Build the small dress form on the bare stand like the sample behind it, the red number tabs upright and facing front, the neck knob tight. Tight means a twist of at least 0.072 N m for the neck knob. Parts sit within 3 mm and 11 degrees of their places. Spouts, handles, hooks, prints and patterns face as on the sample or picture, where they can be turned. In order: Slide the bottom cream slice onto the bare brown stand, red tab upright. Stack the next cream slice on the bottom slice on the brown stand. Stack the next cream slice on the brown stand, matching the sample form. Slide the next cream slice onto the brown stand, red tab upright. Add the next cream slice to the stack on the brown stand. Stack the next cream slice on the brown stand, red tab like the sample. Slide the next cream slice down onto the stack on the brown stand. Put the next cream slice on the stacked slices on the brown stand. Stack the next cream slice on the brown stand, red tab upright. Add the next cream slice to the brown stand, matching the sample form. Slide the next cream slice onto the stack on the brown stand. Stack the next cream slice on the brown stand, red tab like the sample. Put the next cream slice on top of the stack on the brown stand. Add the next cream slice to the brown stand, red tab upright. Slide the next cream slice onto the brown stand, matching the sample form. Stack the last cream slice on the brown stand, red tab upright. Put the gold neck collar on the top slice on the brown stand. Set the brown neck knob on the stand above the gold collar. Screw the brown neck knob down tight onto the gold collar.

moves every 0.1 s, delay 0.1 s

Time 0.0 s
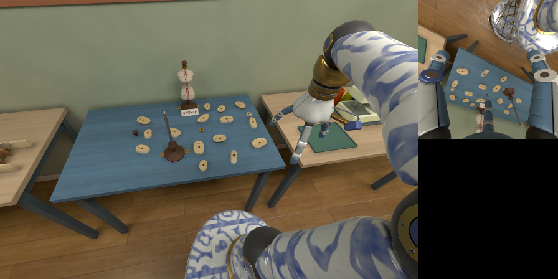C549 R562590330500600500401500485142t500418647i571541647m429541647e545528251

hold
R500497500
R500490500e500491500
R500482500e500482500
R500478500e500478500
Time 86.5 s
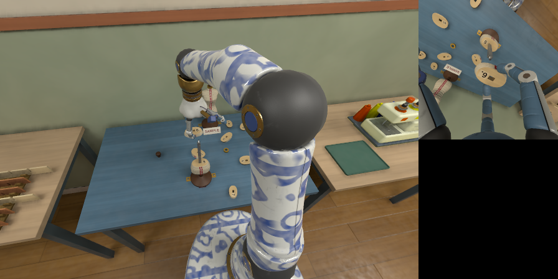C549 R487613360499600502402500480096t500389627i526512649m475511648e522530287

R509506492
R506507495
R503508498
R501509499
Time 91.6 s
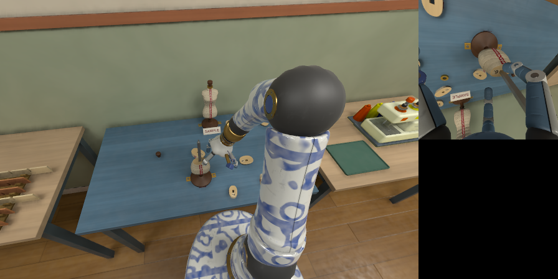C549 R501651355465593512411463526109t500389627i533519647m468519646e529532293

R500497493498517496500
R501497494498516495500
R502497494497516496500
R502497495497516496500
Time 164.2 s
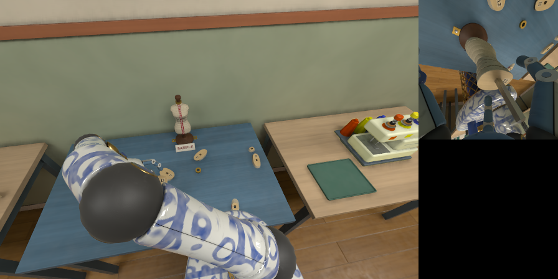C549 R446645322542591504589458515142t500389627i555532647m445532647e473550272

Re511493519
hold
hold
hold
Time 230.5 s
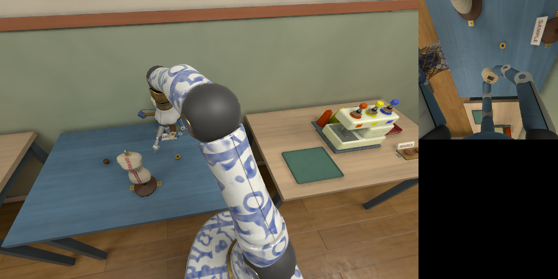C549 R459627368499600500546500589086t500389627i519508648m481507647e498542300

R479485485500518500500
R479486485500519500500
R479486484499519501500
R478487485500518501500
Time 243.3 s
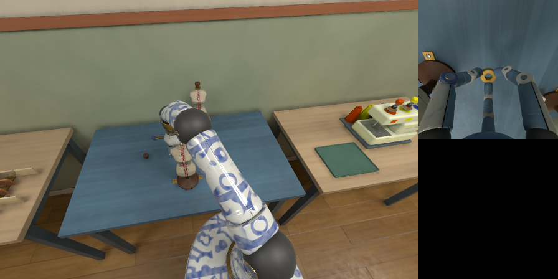C549 R456680388500600500536500593024t500480646i517510646m483510646e486575325

B499544501
B499540500
B499536500
B500532500
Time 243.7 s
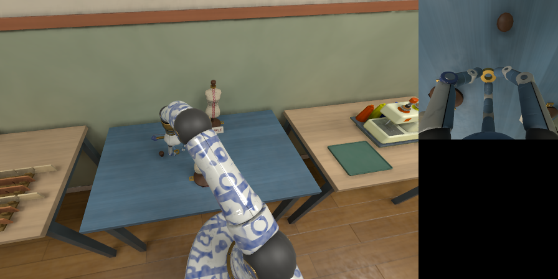C549 R456680388500600500536500593024t500480646i517510646m483510646e487575325

B500526500
B500521500
B499515500
B499508500
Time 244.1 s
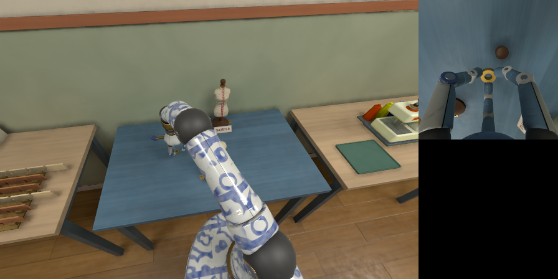C549 R456680388500600500536500593024t500480646i517510646m483510646e488575326

hold
hold
hold
hold
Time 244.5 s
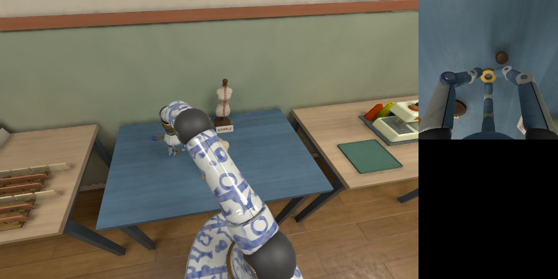C549 R456680388500600500536500593024t500480646i517510646m483510646e488575326

hold
R507486496500497500500t500504499m507496497
R515471493500493500500
R520460490500490500500
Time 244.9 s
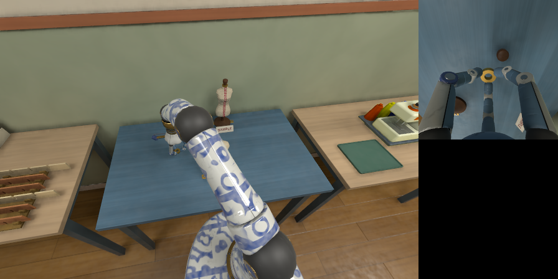C549 R459674386500600501531500595024t500479646i517510646m483510646e491569324

R522456489500489500500
R524454488499489500500
R525454488499489499500
R526455489500488499500
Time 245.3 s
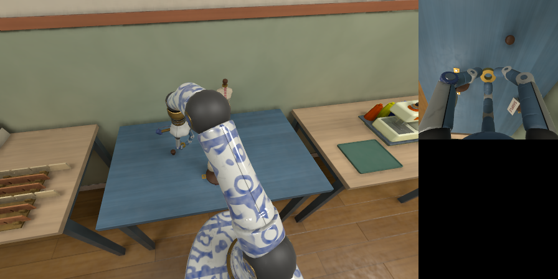C549 R469655381499600501515499599024t500479646i517510646m483510646e500553316

R527455489500488499500
R529456489499489500500
R531457490499489500500
R533459490499489499500
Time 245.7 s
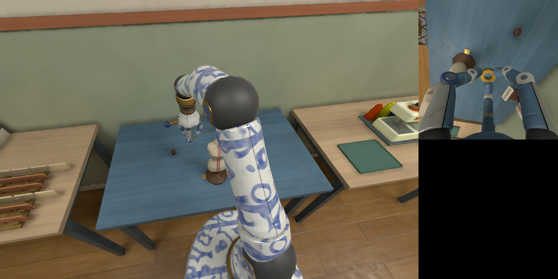C549 R482636376499600501497499600024t500479646i517510646m483510646e511541306

R534460490499489499500
R536463490499489499500
R540466489499488499500
R543472488500488500500
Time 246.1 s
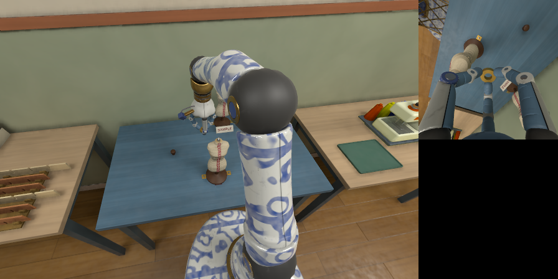C549 R498620372499600501480499598024t500479646i517510646m483510646e520534296

R542478486500489500500
R529488483499492499500
R513498482499495499500
R504502489
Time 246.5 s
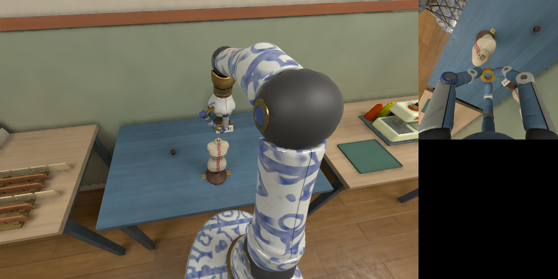C549 R510614365499600501468499595024t500479646i517510646m483510646e526530287

R501500496
hold
Rt500505498m508498497
R500500500
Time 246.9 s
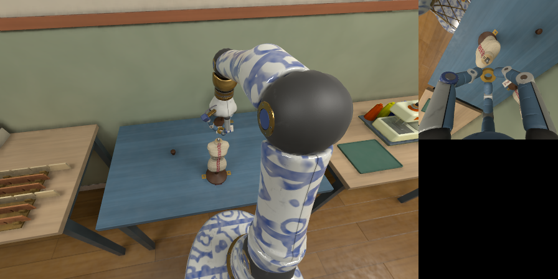C549 R511614364500600500467500595024t500479646i517510646m483510646e526530286

hold
hold
R498501496
R496502493
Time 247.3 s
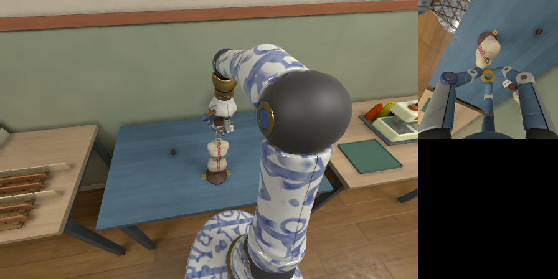C549 R510615363500600500468500595024t500479646i517510646m483510646e526530286

R495503493
R496506495
R498508497
R499508498
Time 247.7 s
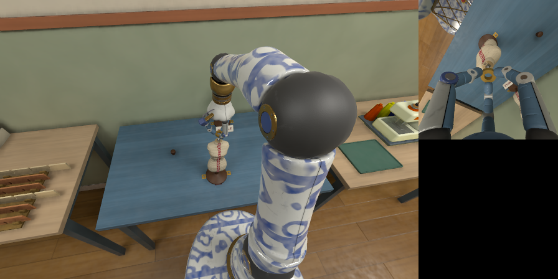C549 R509617361500600500468500595024t500479646i517510646m483510646e526529285

R500508499
R500509500
R500509500
R500509500
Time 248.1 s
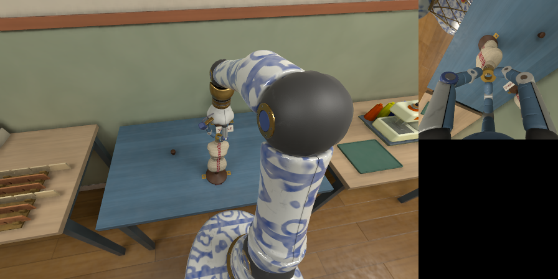C549 R509621360500600500468500595024t500479646i517510646m483510646e525530286

R500508500
R500507500
R500506500
R500504500
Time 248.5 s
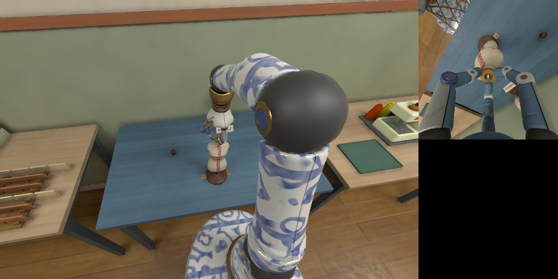C549 R508624361500600500468500595024t500480646i517510646m483510646e525530287

R500502500
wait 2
Rt500502499i496498498m504498498
Rt500499500i499500500m501500500
Ri501500500m499501500
Rt500498500i501501500m498501500
Rt500498500i502501500m498501500
Rt500497500i503502500m497502500
Rt500497500i503502500m497502500
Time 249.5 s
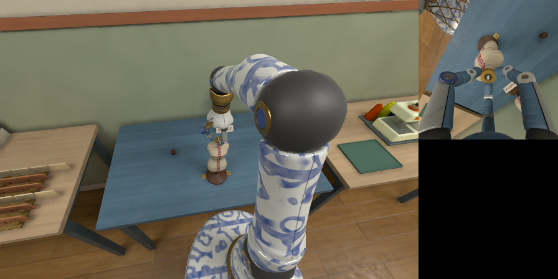C549 R508625361500600500468500595029t500477646i519511646m481511646e525530287

Rt500497500i503502500m497502500
Ri503502500
Rt500498501m498501501
hold
hold
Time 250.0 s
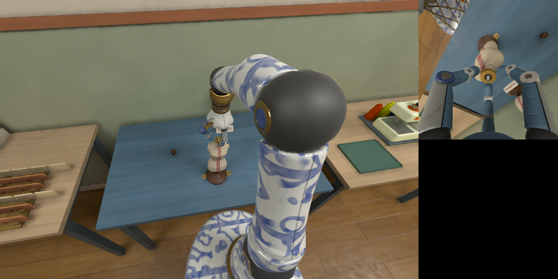C549 R508625361500600500468500595039t500473647i524514646m476514646e525530287

Rm499500500
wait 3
R500486500500499500500t500499500i501500501m499500500
R497475501500497500500
R481481506500492500500
R464496511500487500500
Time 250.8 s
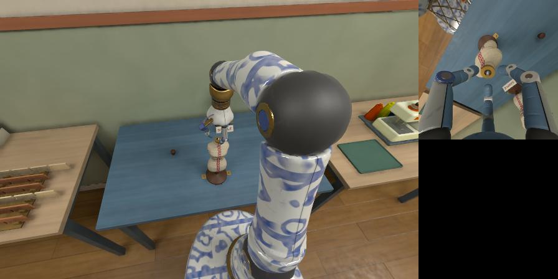C549 R507618361500600501464499593040t500472647i525514647m476514647e524530287

R457513515500484500500
R457524515500483500500
R459530515500483500500
R460533515500484500500
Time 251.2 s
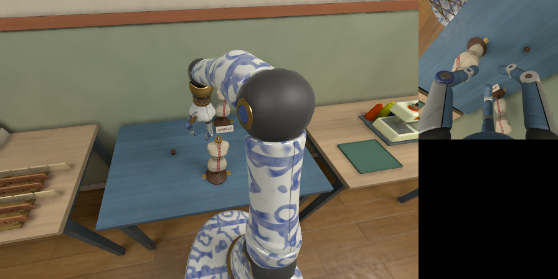C549 R489625367500600500443501582041t500472647i525514647m475514647e517536299

R462535515501484501500
R463536516501483501500
R465537517501483501500
R465538518501483501500
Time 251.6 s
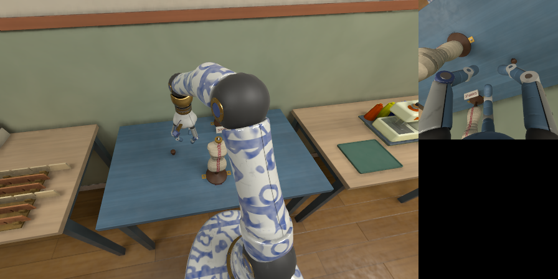C549 R472640374501600500424501565041t500472647i525514647m475514647e508546312

R467539518501483501500
R469540519500484501500
R471541521501484501500
R474541523501484501500
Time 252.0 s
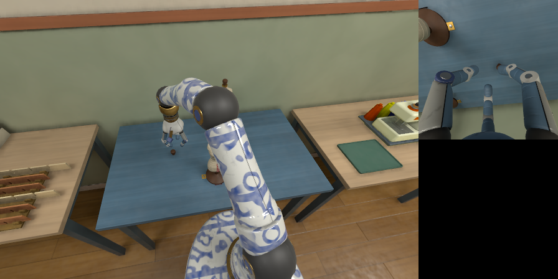C549 R458657382500600499410501544041t500472647i525514647m475514647e499562324

R478542523501483500500
R483543523501484500500
R491538518501489501500
R497529511501495501500
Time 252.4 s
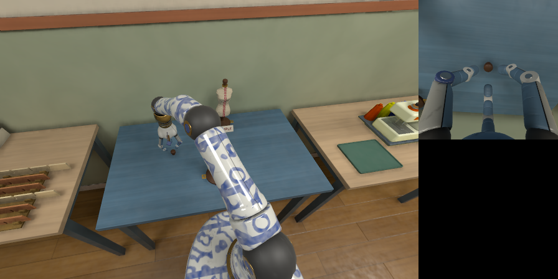C549 R449675392501600499402501522041t500472647i525514647m475514647e493583332

R500516505501498501500
hold
R501500500
R501500500
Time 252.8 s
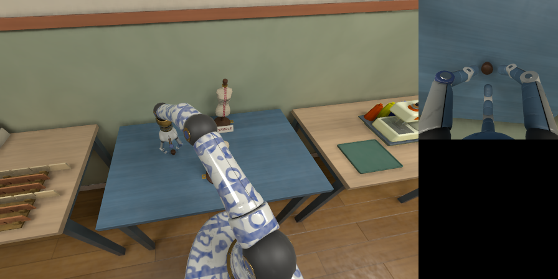C549 R449681394500600500402500519041t500472647i525514647m475514647e493586333

hold
hold
hold
R501509501
R502519501
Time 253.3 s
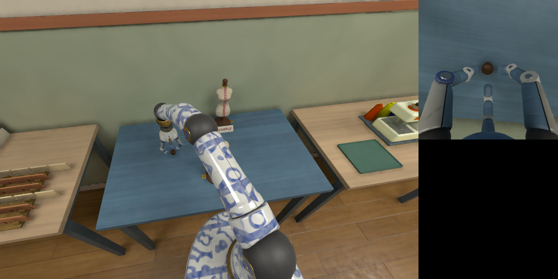C549 R449683394500600500402500519041t500472647i525514647m475514647e493587334

R502520501
R501514500
R500507500
R500502500
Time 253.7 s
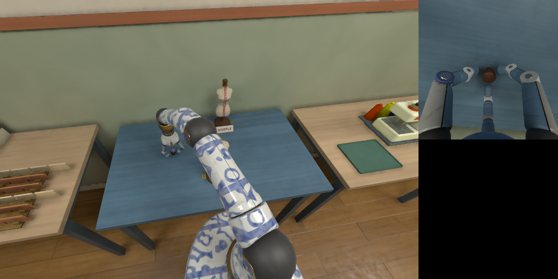C549 R449689394500600500402500519041t500472647i525514647m475514647e492591335

hold
hold
Rt500504500i496498500m502499500
Rt500506500i495497500m504498500
Ri495497500m504498500
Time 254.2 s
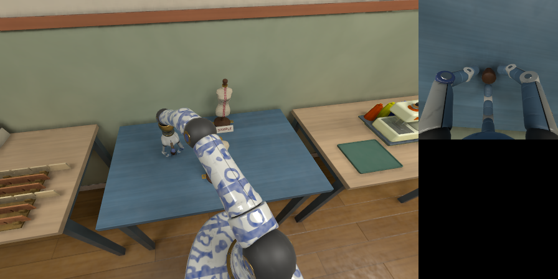C549 R450689394500600500402500519036t500475647i522513647m477513647e492591335

Rt500506500i494497500m504498500
Rm504498500
Rm504498500
Rt500505498i494497497m505497498
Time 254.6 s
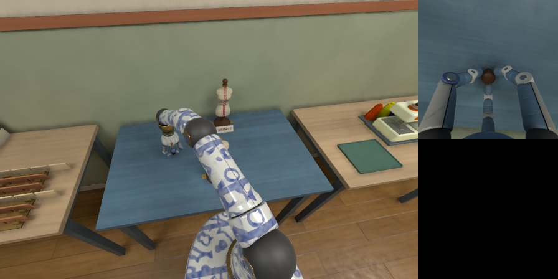C549 R450689394500600500402500519026t500480647i517510647m481511647e492591335

Rt500510495i487492493m512493494
Rt500512494i484491491m514492492
Rt500510495i487492493m512493494
Rt500510496i487492493m512493494
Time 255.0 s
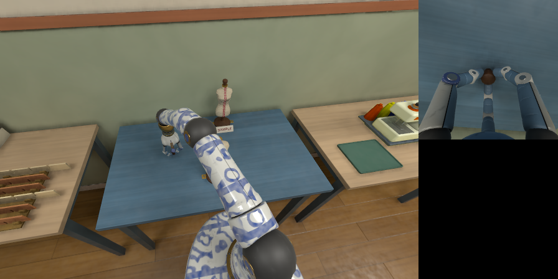C549 R450689394500600500402500519022t500482646i516509646m482510646e492591335

Rt500511495i486491492m514492493
Ri485491492
hold
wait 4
R503489498500498500500
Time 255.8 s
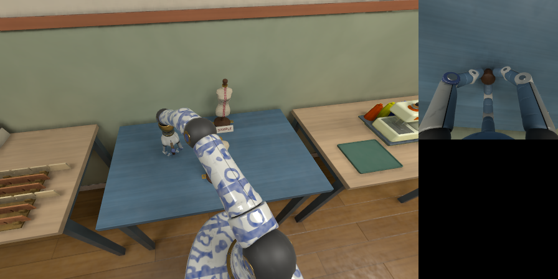C549 R450689394500600500402500519022t500482646i516509646m482510646e492591335

R508478496500495500500
R515472491500490500500
R520469487500485500500i486492493m514493493
R523467486500483499500
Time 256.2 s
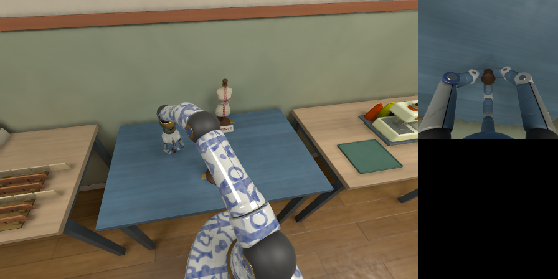C549 R454680391499600500400499508022t500482646i516509646m482510646e498577332

R523467486500482499500
R522467486499482500500
R523466487499482500500
R523466487499483499500
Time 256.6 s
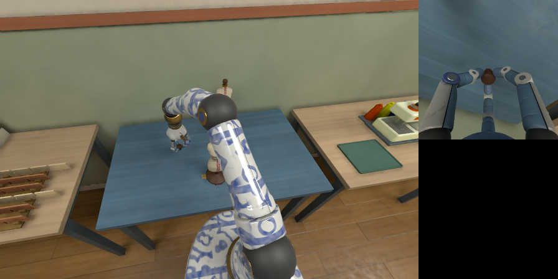C549 R464665385499600501402500481022t500482646i516509646m483510646e508561327

R522466487499483499500
R522466487499482500500
R522466487500482500500
R522466488500483500500
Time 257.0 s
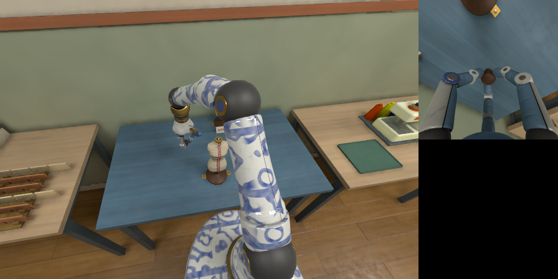C549 R474651380499600501410500456022t500482646i516509646m483510646e517550319

R522466488499483499500
R522466487499482499500
R522466487499482500500
R522467487499483500500
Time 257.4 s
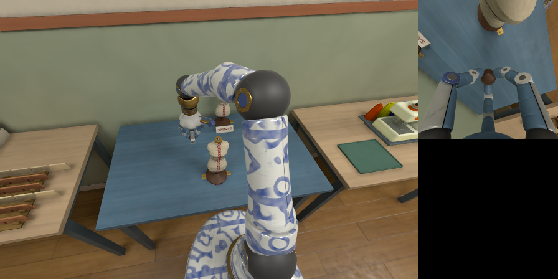C549 R483636374500600501425500434022t500482646i516509646m483510646e525541309

R523468487499482499500
R523469486500482499500
R525469486500483500500
R526470485499483500500
